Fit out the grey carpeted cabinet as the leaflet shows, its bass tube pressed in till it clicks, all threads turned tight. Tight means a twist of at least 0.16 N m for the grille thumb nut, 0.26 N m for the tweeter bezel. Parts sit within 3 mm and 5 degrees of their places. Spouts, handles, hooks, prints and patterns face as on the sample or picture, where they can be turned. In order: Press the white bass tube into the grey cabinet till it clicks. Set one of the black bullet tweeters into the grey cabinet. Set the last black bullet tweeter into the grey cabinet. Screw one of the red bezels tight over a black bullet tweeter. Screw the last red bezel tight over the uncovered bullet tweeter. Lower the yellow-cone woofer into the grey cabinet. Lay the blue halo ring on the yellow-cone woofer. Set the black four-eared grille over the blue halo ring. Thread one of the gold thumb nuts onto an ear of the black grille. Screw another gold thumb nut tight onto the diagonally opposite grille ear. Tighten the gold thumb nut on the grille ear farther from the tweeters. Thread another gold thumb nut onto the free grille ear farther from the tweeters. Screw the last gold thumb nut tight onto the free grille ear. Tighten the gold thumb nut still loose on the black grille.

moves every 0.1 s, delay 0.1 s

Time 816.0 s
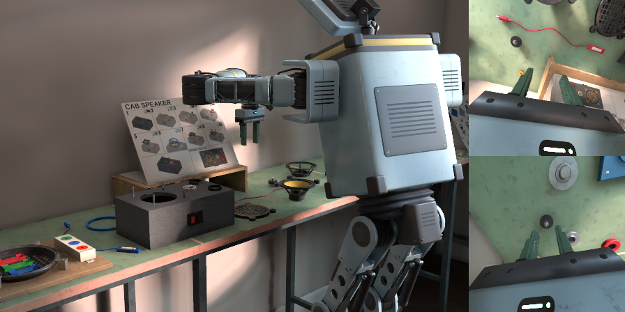C513 R621629848500600500573500431033e676557796 L519603750500600499428500431054e475546692

L542532532501507500500
L530545522501504500500
L518550514
L508543506
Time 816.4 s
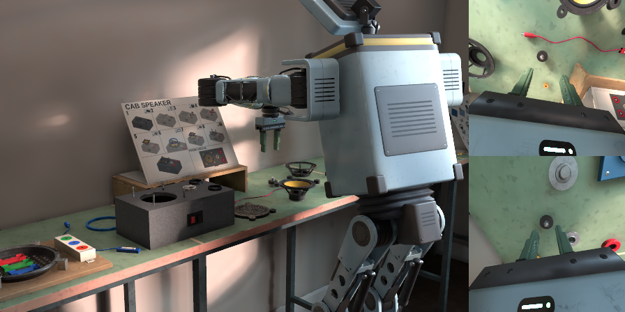C513 R621629848500600500573500431033e676557796 L535618762500600499422499438054e485556707

L502531502
L500516500
hold
hold
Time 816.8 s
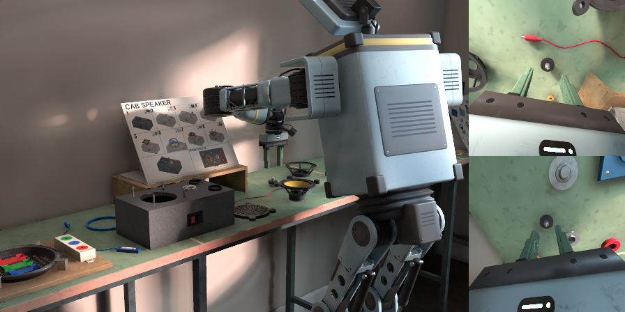C513 R621629848500600500573500431033e676557796 L537629763500600500422500437054e486560707

hold
L499500500
hold
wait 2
R499509500500502500500 L499508499500499500479
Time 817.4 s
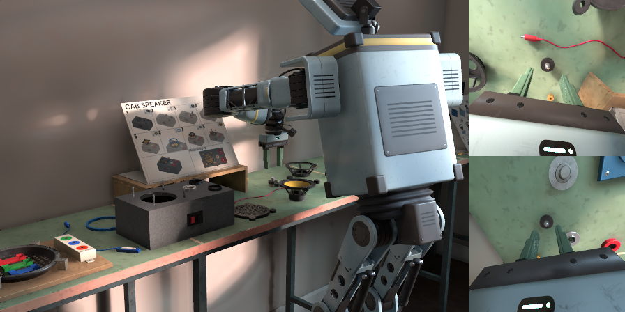C513 R621629848500600500573500431033e676557796 L537629763500600500422500437054e486560707

R498518501500504500500 L498517499500498500500
R499526500500504500500 L498526499
R499527501500503500500 L499527500500499500500
R500523500 L500522499
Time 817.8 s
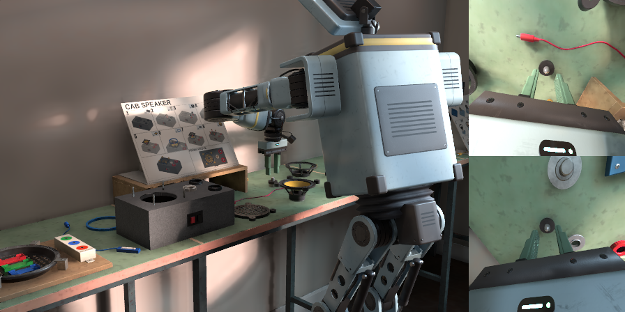C513 R620639848500600500569500427033e673562796 L536638763500600499423500436033e487565707

R500514500500501500500 L500513500
R500506500 L500506500
hold
hold
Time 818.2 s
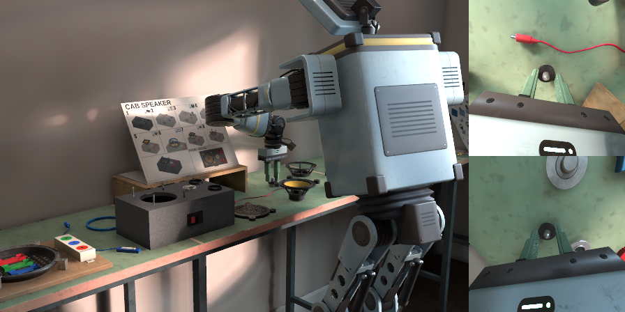C513 R620642848500600500568500427033e672563796 L536642763500600499424500435033e487567707

R500500500500500500467 L500500500500500500467
hold
L501500501
hold
hold
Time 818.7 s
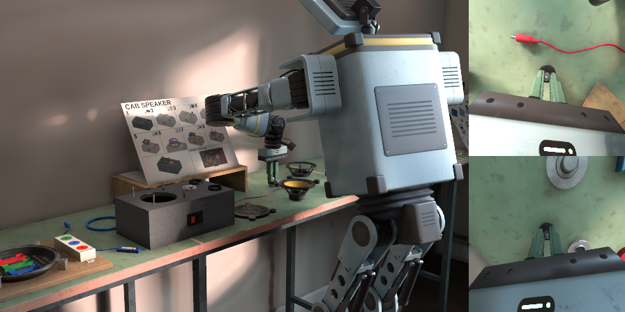C513 R620642848500600500568500427012e672563796 L536642763500600499424500435012e488567707

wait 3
R500498500 L500498500
R500489500500498500500 L500488500
R499477499500495500500 L500475500501499500500
R497467494500482500500 L504458499501492500500e495477501
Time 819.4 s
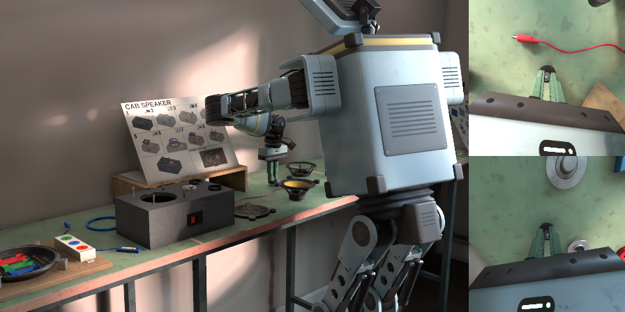C513 R620639848500600500570500428012e674561796 L536639763500600500424500435012e487564707

R496465488500468500500 L508446498500484500500
R494466481500459500500 L512439498499478500500
R492470476500456500500 L514438497499476500500
R490472473500455500500 L515439498500476500500
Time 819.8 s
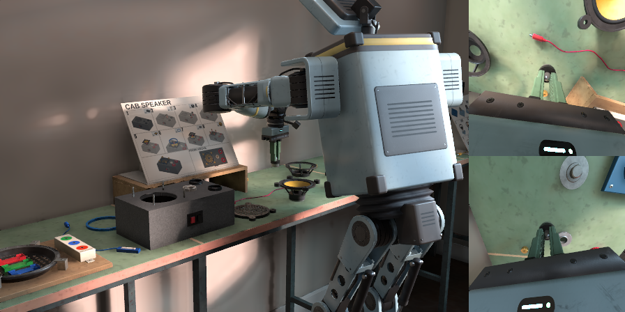C513 R618625842500600500595500469012e680554796 L540615762500600500442500418012e486553708

R490474471500454500500 L514443498500477500500
R490475471499454500500 L511456498500482500500
R489476471499455500500e505486500 L507470499500487500500
R489476471500456500500 L503485500500493500500e502488502
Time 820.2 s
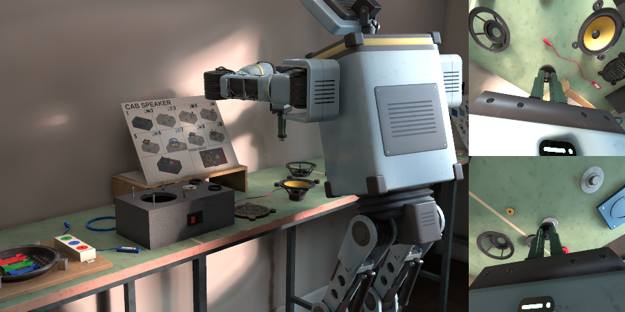C513 R614614830500600500593500536012e683549796 L545594761500600501469500405012e487544711

R490478472500459500500
R492482478500468500500 L500499500
R494489485499478500500
R496494493499488500500
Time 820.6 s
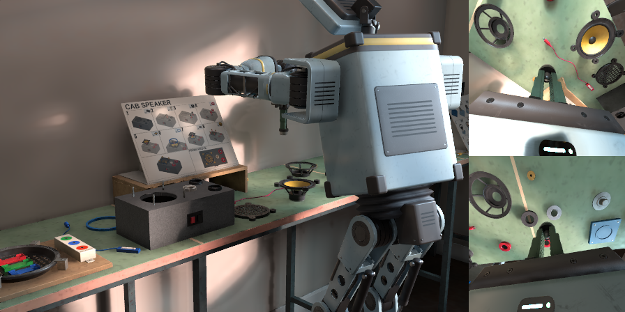C513 R610605819500600501562499579012e684545796 L546591761500600500472500404012e487542711

R499498498500496500500
R500500500
hold
hold
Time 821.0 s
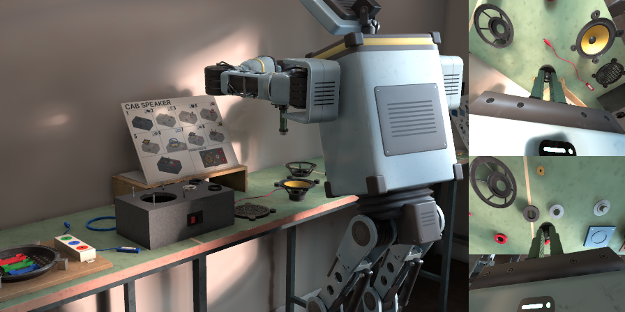C513 R609604818500600500556500583012e684545796 L546591761500600500472500404012e487542711

B499502503
B498506507
B496511512
B494515517
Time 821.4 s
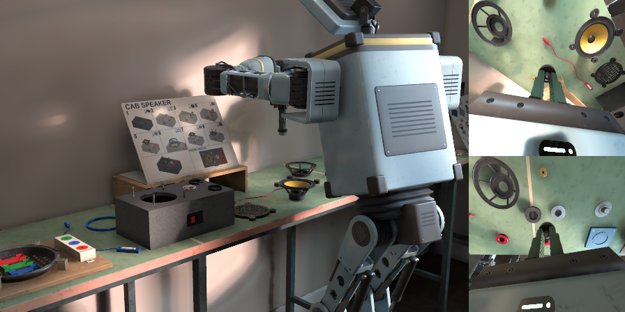C513 R605605816500600500555500584012e680545795 L543591758499600500474500403012e485542707

B492519522
B491523526
B490527529
B489530533
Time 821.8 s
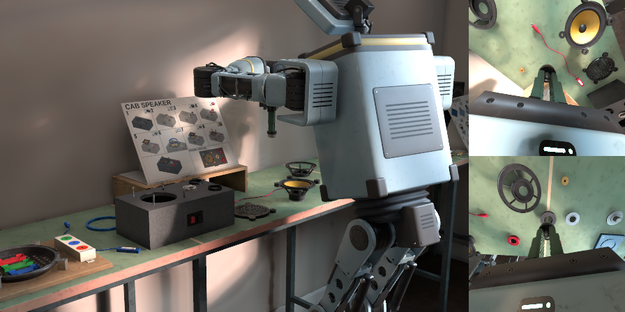C513 R588605807500600500548500588012e664545792 L530591745499600500481500402012e477542690

B487532536
B486534539
B486536540
B485537542
